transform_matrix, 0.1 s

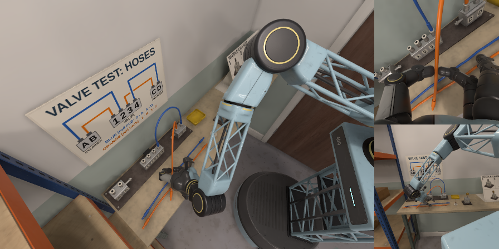R 766 163 87, 65 -42 -63, -74 -55 -39, 4, tips 0 -16 158, 30 99 174, 0 12 160, -30 98 175. Camera 624 401 831, 16 -55 -82, -96 -30 1
matrix: 0.184 -0.739 0.648 0.766 -0.721 -0.549 -0.422 0.163 0.668 -0.390 -0.634 0.087; gripper: 0.004; thumb: 0.000 -0.016 0.158; index: 0.030 0.099 0.174; middle: 0.000 0.012 0.160; ring: -0.030 0.098 0.175

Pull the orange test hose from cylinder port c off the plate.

gripper: 0.016; thumb: 0.000 -0.022 0.158; index: 0.030 0.120 0.161; middle: 0.000 0.020 0.160; ring: -0.030 0.119 0.162
